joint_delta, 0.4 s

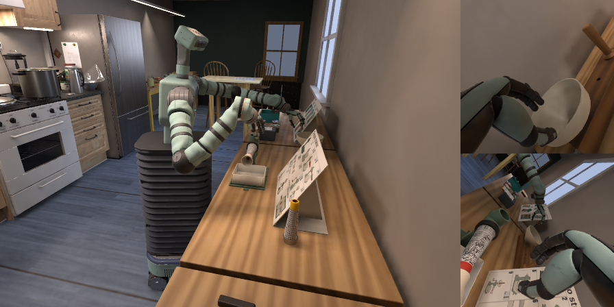R joints 7 52 33 125 126 -101 -4, 380 -336 268, 33 17 -93, 48 82 32, 35, tips 12 15 104, 20 64 106, 6 63 105. L joints 74 43 -65 62 105 -30 -13, 697 114 179, 30 -26 -92, -69 61 -39, 37, tips 12 -14 104, 20 -64 105, 5 -64 105. Torso joints 267. Base. Camera 186 -1372 598, 6 93 -37, 100 -6 2

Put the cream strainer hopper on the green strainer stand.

R506500493493497500499501t500499500i500500500m500500500 L499493504488507495490499t500501500i500500500m499499500 B499500500
